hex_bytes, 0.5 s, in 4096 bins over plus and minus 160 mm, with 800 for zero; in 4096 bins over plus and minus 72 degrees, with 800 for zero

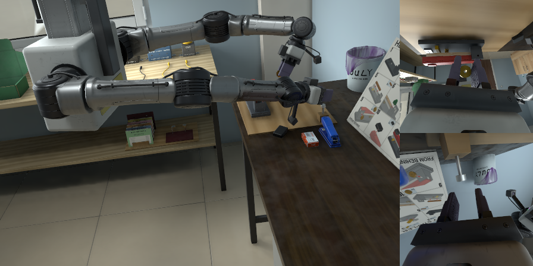R 341 563 1281, 79 34 52, -55 0 83, 36. L 240 541 1448, -49 85 -20, 4 -21 -98, 23. Base. Camera 669, -6 46 89, 99 12 0

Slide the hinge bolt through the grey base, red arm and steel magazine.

8F87F284F8008008009E6800800800800800800FEF800800800
